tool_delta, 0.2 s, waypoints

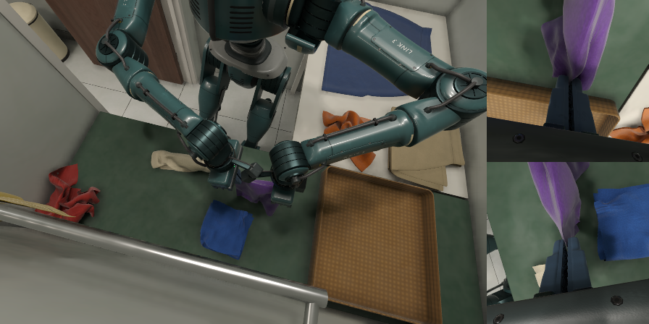R 10 581 173, 29 95 -7, -23 0 -97, 3. L 136 583 138, 17 99 -4, 25 0 97, 2. Base. Camera 1530, 4 93 36, 100 -5 0

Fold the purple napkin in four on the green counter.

R501501504499500499503 L498502504500500499498 B500500500
